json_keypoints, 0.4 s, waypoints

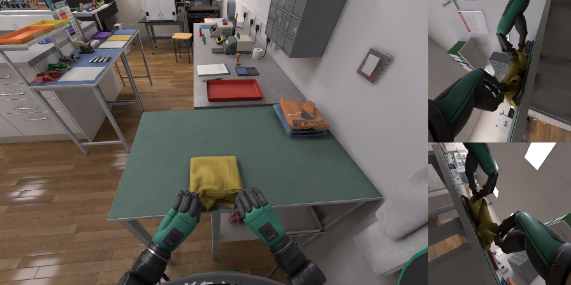R 316 -115 945, 92 11 -38, 24 61 75, 1, tips 16 42 122, 21 59 126, 5 58 126, -12 56 122, -28 58 109. L 318 40 948, 91 -13 -39, -18 73 -66, 0, tips 15 -44 121, 21 -57 125, 4 -57 124, -13 -56 121, -28 -58 109. Base. Head -5 45. Camera 91 -7 1428, 69 -6 -72, -9 -100 0
{"right": {"points": [206.0, -127.8, 990.4, 313.6, -121.3, 936.7, 318.7, -108.4, 952.6], "thumb": [15.7, 42.3, 122.5], "index": [21.1, 58.5, 125.5], "middle": [4.5, 58.3, 125.6], "ring": [-12.3, 55.8, 121.6], "little": [-27.5, 57.9, 108.9]}, "left": {"points": [208.6, 55.4, 995.0, 316.3, 47.2, 941.7, 319.8, 32.7, 954.9], "thumb": [15.1, -43.9, 121.3], "index": [21.1, -57.4, 124.8], "middle": [4.4, -56.8, 124.1], "ring": [-12.6, -55.5, 121.4], "little": [-27.8, -57.7, 109.5]}, "base": [0.0, 0.0, 0.000], "head": [-0.086, 0.784]}

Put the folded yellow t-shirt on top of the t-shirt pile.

{"right": {"points": [195.3, -139.9, 994.0, 300.5, -140.2, 931.8, 311.0, -112.0, 966.4], "thumb": [14.7, 26.9, 124.7], "index": [21.0, 67.5, 125.3], "middle": [3.8, 67.2, 125.5], "ring": [-12.3, 68.0, 121.3], "little": [-27.6, 69.8, 109.0]}, "left": {"points": [197.9, 66.5, 999.6, 303.2, 68.0, 937.6, 311.5, 34.0, 968.4], "thumb": [15.3, -25.9, 124.7], "index": [20.8, -66.6, 125.6], "middle": [4.4, -66.7, 125.5], "ring": [-12.6, -68.0, 121.4], "little": [-27.8, -69.8, 109.5]}, "base": [0.0, 0.2, 0.000], "head": [-0.087, 0.784]}
